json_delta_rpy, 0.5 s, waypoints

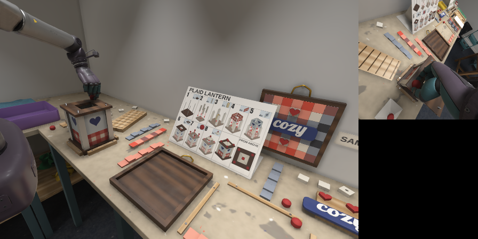R 447 454 213, -6 25 -97, 26 -93 -26, 10, tips 16 29 124, 15 64 125, 7 45 63, -10 43 56, -22 42 51. Base. Camera 152 -400 466, 67 62 -41, 69 -72 4

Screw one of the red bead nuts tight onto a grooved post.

{"arm": {"position": {"x": -0.9, "y": -0.3, "z": 0.5}, "rotation": {"roll": -0.3, "pitch": 0.5, "yaw": -42.6}, "grip": 0.00, "thumb": {"thumb_x": 3.1, "thumb_y": 27.7, "thumb_z": -10.5}, "index": {"index_x": 4.7, "index_y": -26.1, "index_z": -10.4}, "middle": {"middle_x": 0.0, "middle_y": -0.7, "middle_z": 0.6}, "ring": {"ring_x": -0.1, "ring_y": -0.3, "ring_z": 0.0}, "little": {"little_x": 0.6, "little_y": -0.8, "little_z": 0.3}}, "base": {"forward": 0.0, "left": 0.1, "turn_left": 0.0}}
